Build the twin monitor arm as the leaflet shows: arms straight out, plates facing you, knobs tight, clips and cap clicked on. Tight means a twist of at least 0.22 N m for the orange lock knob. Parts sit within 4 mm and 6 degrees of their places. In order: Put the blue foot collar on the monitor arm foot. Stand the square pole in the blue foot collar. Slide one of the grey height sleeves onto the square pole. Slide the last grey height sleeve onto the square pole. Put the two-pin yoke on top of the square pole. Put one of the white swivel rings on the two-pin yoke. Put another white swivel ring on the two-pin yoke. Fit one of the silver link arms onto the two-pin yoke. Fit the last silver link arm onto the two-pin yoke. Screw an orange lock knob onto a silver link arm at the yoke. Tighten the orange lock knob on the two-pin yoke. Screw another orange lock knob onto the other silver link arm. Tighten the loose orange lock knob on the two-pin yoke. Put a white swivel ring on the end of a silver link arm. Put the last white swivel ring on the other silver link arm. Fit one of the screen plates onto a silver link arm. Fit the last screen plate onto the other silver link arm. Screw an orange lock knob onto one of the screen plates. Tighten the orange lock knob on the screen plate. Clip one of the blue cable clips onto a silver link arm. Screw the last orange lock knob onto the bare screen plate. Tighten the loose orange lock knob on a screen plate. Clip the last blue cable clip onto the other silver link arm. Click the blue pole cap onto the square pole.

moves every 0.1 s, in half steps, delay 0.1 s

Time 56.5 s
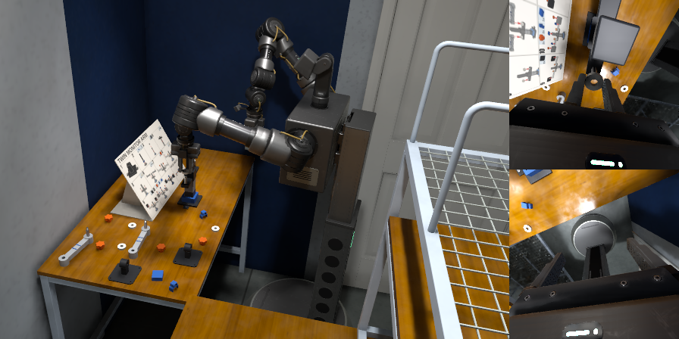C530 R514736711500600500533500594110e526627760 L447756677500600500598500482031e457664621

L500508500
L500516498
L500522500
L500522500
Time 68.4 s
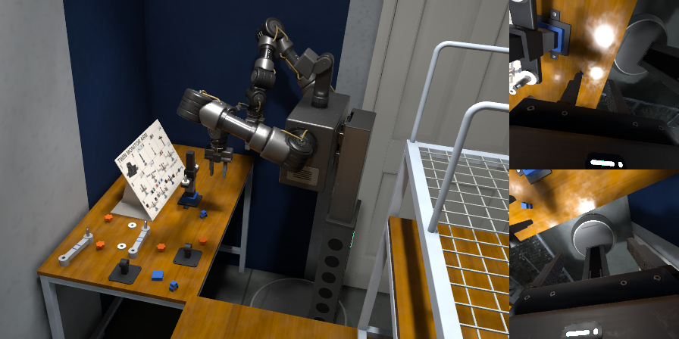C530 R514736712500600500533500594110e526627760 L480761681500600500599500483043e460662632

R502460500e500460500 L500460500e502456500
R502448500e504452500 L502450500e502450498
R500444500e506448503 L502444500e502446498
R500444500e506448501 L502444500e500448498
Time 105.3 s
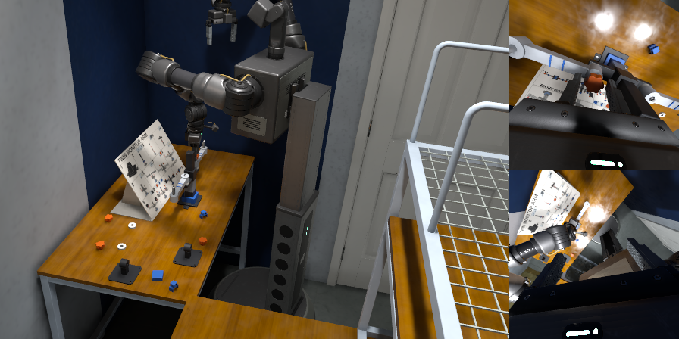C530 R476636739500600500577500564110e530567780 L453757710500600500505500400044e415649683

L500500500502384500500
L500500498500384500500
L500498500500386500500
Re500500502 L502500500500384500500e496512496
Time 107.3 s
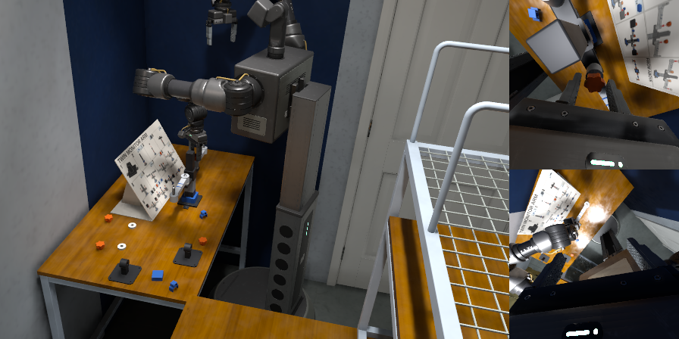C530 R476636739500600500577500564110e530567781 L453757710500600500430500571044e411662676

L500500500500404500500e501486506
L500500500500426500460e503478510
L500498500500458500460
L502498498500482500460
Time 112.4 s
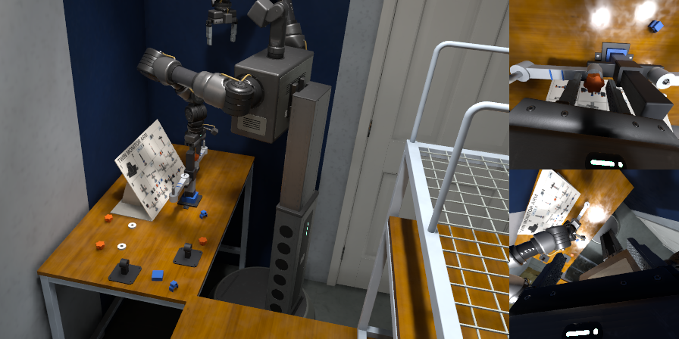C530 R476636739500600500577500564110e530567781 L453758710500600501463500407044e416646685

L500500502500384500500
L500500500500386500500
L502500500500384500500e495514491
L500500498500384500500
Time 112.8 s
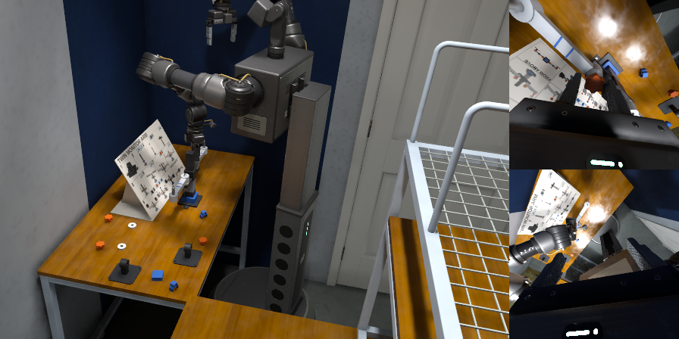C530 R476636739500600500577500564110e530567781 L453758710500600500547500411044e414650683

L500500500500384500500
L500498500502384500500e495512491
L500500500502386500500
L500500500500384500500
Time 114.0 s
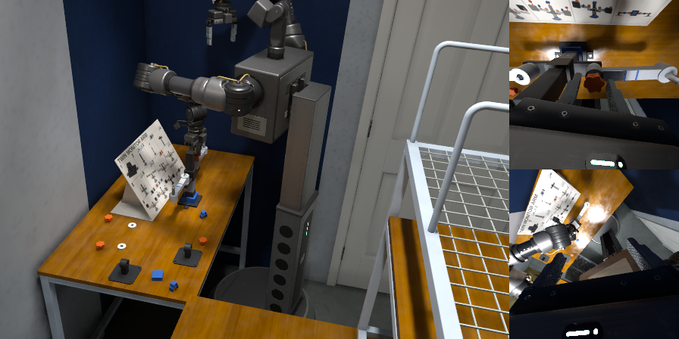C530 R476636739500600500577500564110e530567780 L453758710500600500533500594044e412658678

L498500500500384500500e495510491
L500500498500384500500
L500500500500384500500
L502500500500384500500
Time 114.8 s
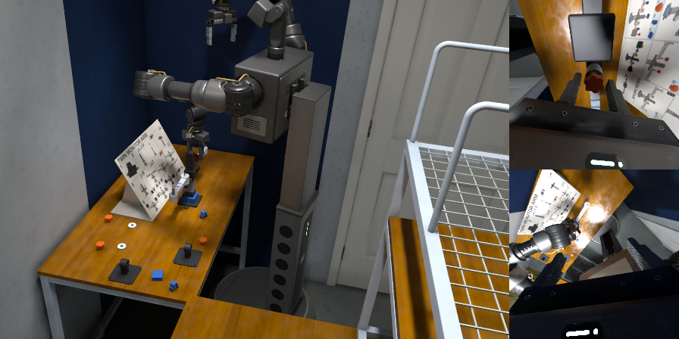C530 R476636739500600500577500564110e530567780 L453758710500600500407500537044e411663675

L500500500500470500460
L500500500500490500460
L500500500500500500500
hold
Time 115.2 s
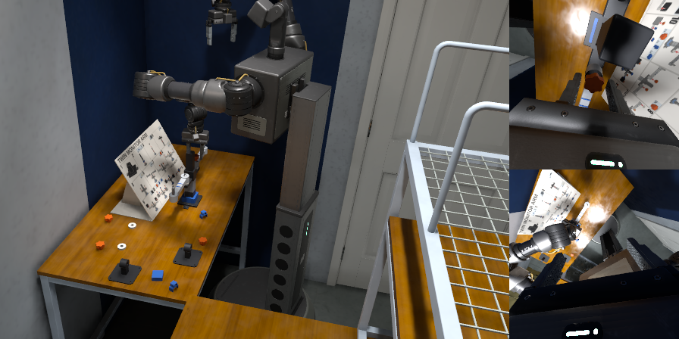C530 R476636739500600500577500564110e530567780 L453758710500600500401500511044e411664675

hold
L500498498500500500464
hold
L500500500500524500500
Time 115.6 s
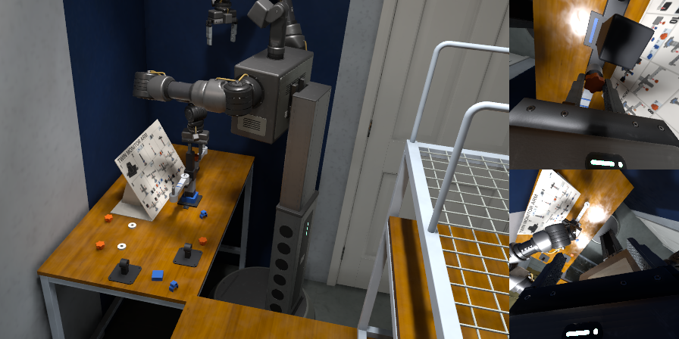C530 R476636739500600500577500564110e530567780 L453758710500600500401500512032e411664675

L500500500500568500500
L500500500500602500500
L500500500500618500500e503482508
L500500500500620500500
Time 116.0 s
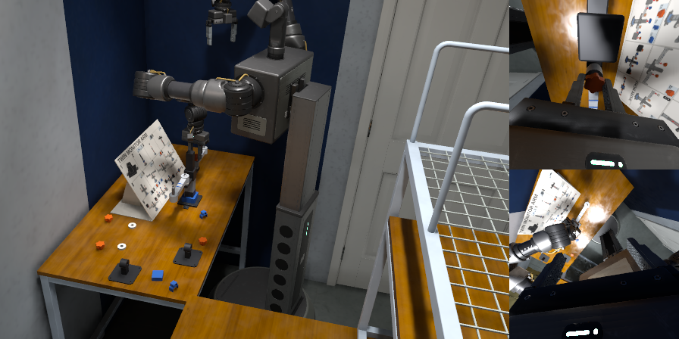C530 R476636739500600500577500564110e530567780 L453758710500600500408500538032e411663675

L500500500500622500500
L500500500500620502500
L500500500500620502500
L500500500500620500500e503482508
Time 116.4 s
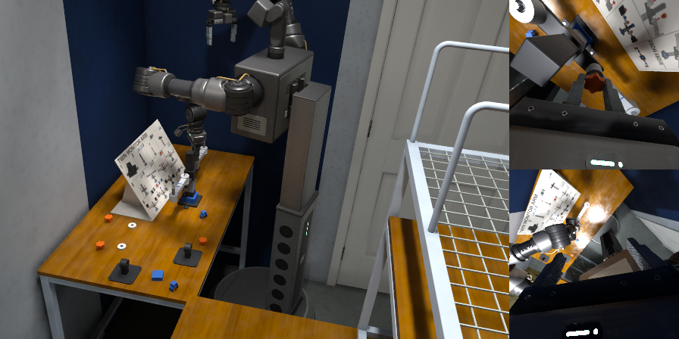C530 R476636739500600500577500564110e530567781 L453758710500600500472500596032e411660677

L500500500500620500500
L500500500500622502500
L500500500500620502500
L500500500500620500500e505482509
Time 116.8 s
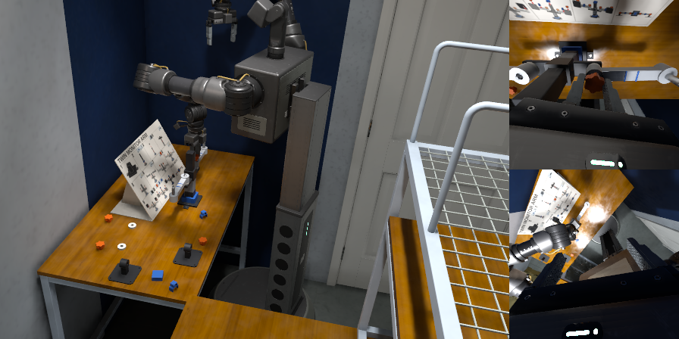C530 R476636739500600500577500564110e530567781 L453758710500600500550500587032e412657678

L500500500500620500500
L500500500500620502500
L500500500500622500500
L500500500500622500500
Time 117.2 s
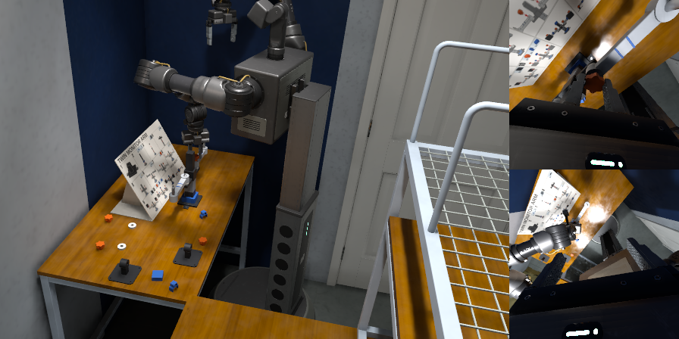C530 R476636739500600500577500564110e531567780 L453758710500600500597500524032e413654680

L500500500500620500500e503482506
L500500500500620500500
L500500500500622502500
L500500500502622500500e507480511
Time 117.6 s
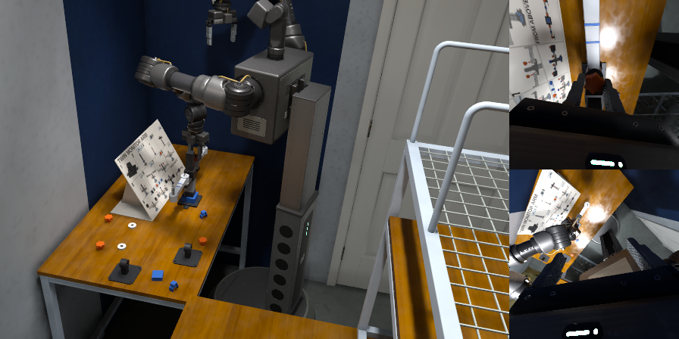C530 R476636739500600500577500564110e531568780 L453758710500600500585500447032e414652681

L500500500500622500500
L500500500500620500500
L500500500500620500500
L500500500500620500500
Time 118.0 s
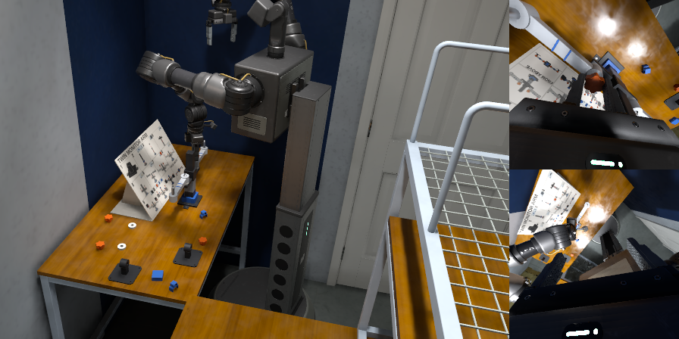C530 R476636739500600500577500564110e530567781 L453758710500600500520500402032e415648684

L500500500500622500500
L500500500500596500500
L500500500502554500500
L500500500502518500500
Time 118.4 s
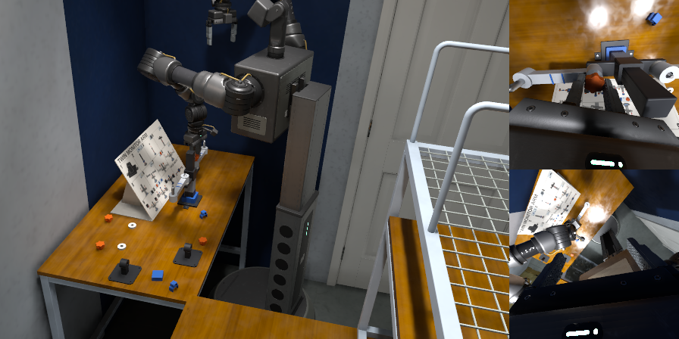C530 R476636739500600500577500564110e530567781 L453758710500600500447500415032e416646685

hold
hold
L500500500500500500512
hold
hold
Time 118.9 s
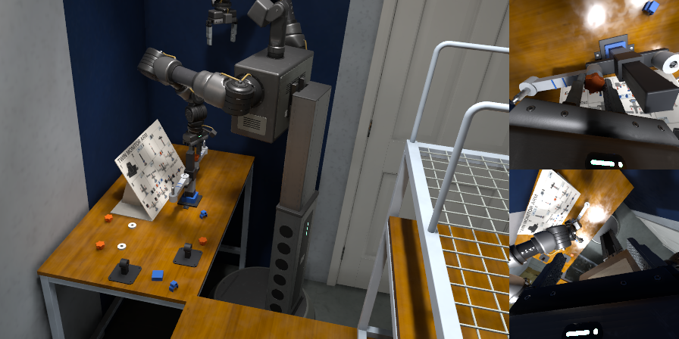C530 R476636739500600500577500564110e530567781 L453758710500600500440500420032e416646685

hold
L500500500500492500500
L500500500500458500500
L500500500500418500500e496504496
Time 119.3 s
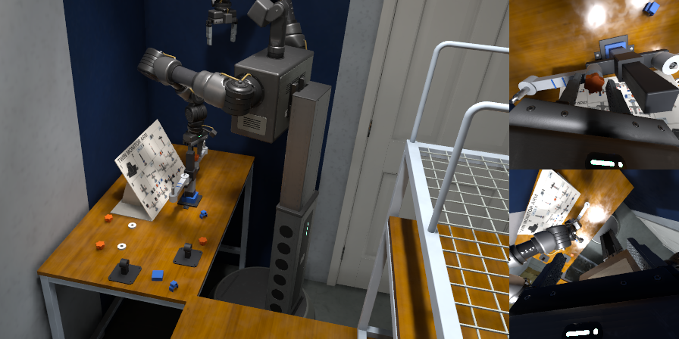C530 R476636739500600500577500564110e530567781 L453758710500600500444500417044e416646685

L500500500502392500500
L500500500502384500500
L500500500500384500500
L500500498500386500500
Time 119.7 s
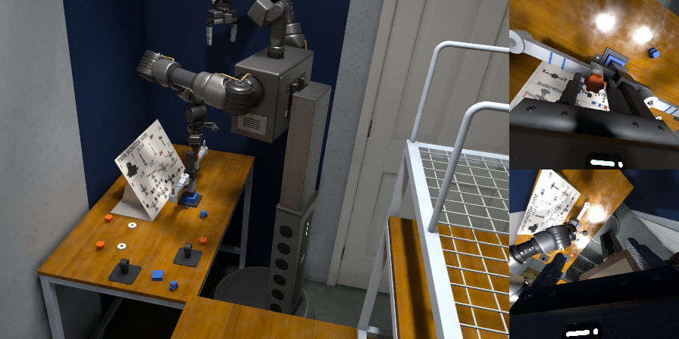C530 R476636739500600500577500564110e530567781 L453758710500600501510501401044e415648684

Re500502500 L500500498500384500500e495512493
L500500500500384500500
L500500500500384500500
L500500500500384500500
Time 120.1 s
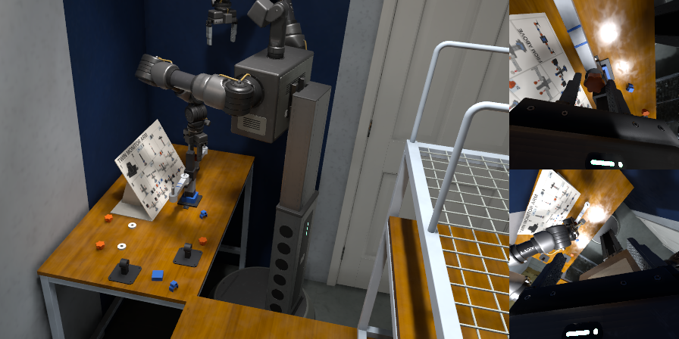C530 R476636739500600500577500564110e530567781 L453758710500600500570500429044e414651682

Re500502500 L500500500500384500500e495512493
L500500500500384500500
L502498500502384500500
L502500500502384500500
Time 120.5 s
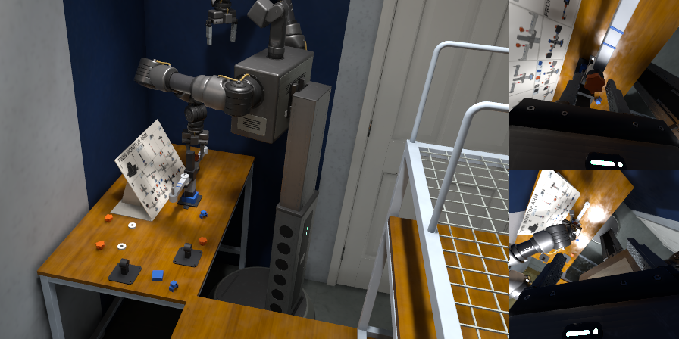C530 R476636739500600500577500564110e530567781 L453758710500600500600500508044e413654680

L500500500500384500500e495510493
L500500500500384500500
L500500500500384500500
L500500500500384500500
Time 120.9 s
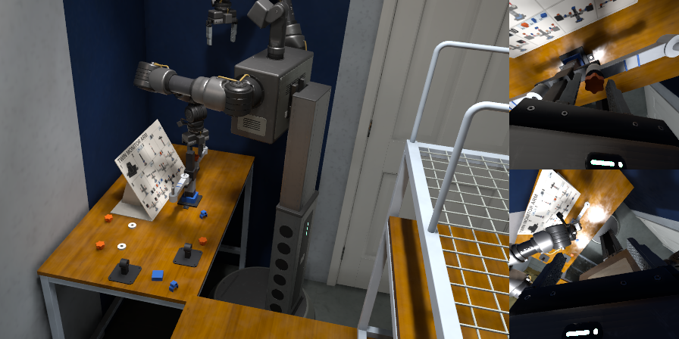C530 R476636739500600500577500564110e530567781 L453758710500600500566500575044e412656679

L500500500500384500500e497512494
L500500500500384500500
L500500500500384500500
L500500500500384500500e497512494
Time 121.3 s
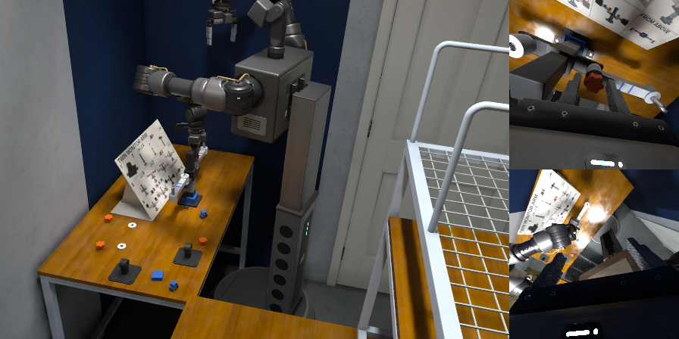C530 R476636739500600500577500564110e530567781 L453758710500600500495500600044e412659677

L500500500500384500500
L500500500500386500500
L502500500500386500500
L500500498500388500500e498508496
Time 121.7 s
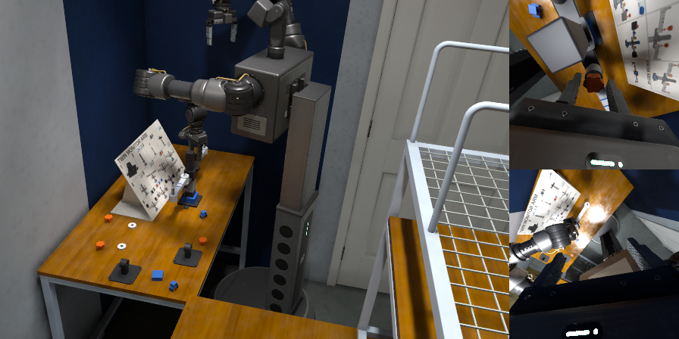C530 R476636739500600500577500564110e530567781 L453758710500600500434500575044e411662676

L500500500500404500500
L500500500500426500460
L500500500500456500460
L500500498500482500460
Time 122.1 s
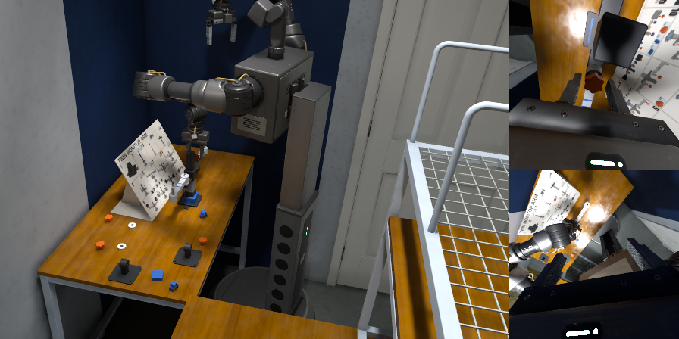C530 R476636739500600500577500564110e530567781 L453758710500600500401500516041e411664676

L500500500500496500466
L500500500500508500500
L500500500500546500500
L500500500500586500500
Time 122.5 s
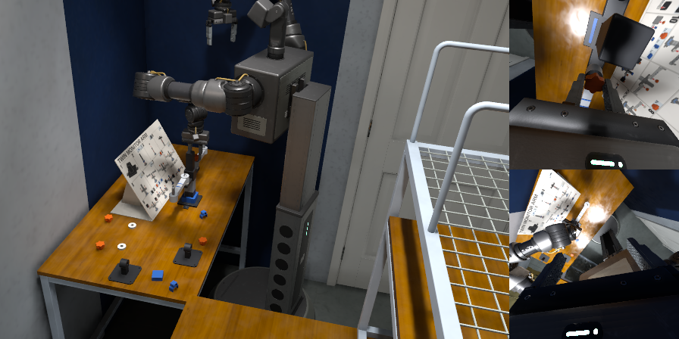C530 R476636739500600500577500564110e530567781 L453758710500600500401500515032e411664675

L500500500500614500500e500484504
L500500500500618500500
L500500500500620500500
L500500500500620500500
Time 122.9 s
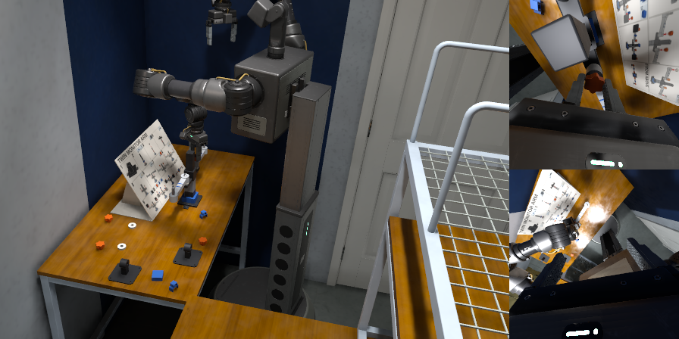C530 R476636739500600500577500564110e530567781 L453758710500600500437500578032e411662676

L500500500500620500500e503482508
L500500500500620500500
L500500500500620500500
L500500500500620502500
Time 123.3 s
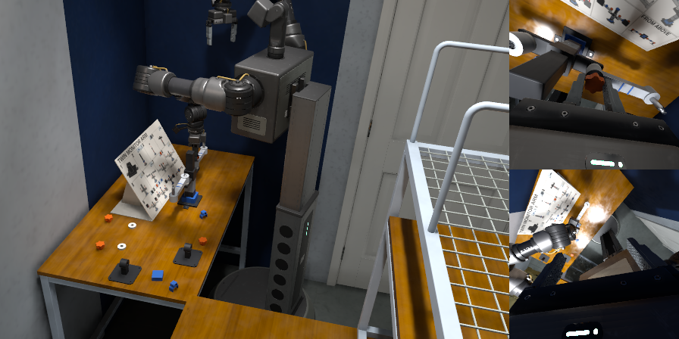C530 R476636739500600500577500564110e530567781 L453758710500600500511500599032e412659677

L500500500500622502500
L500500500500622500500e505484509
L500500500500620500500
L500500500500620502500
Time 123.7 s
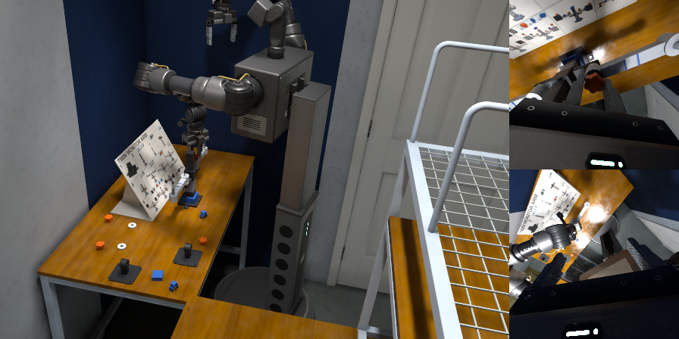C530 R476636739500600500577500564110e530567781 L453758710500600500580500560032e412657678

L500500500500620502500e504482515
L500500500500622502500
L500500500500620500500
L500500500500620500500
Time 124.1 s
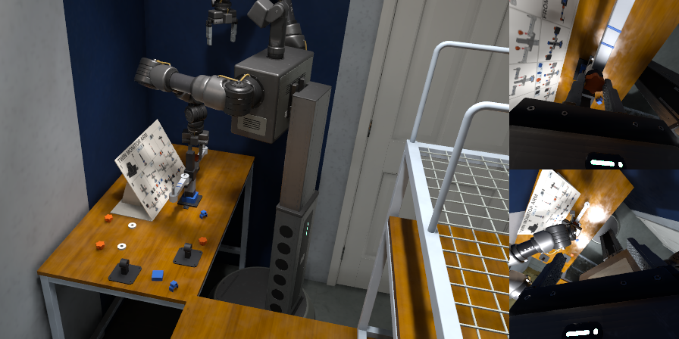C530 R476636739500600500577500564110e530567781 L453758710500600500599500484032e413654681

L500500500500620500500e505482509
L500500500500622502500
L500500500502622502500
L500500500502622500500
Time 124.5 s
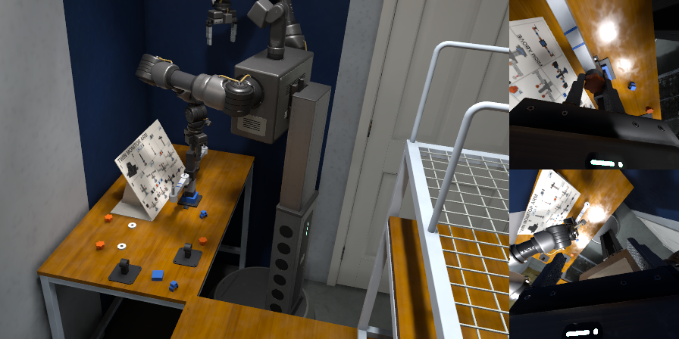C530 R476636739500600500577500564110e530567781 L453758710500600500557500418032e414651682

L500500500500620500500e505480509
Re502496498 L500500500500620500500
L500500500500622500500
L500500500500614500500
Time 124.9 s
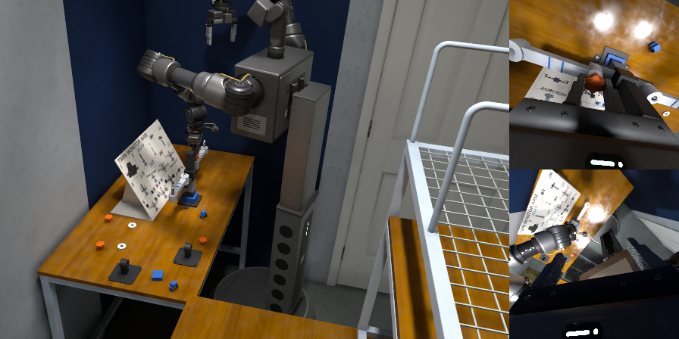C530 R475636739500600500577500564110e530567781 L453758710500600500481500402032e415648684

L500500500502578500500
hold
hold
hold
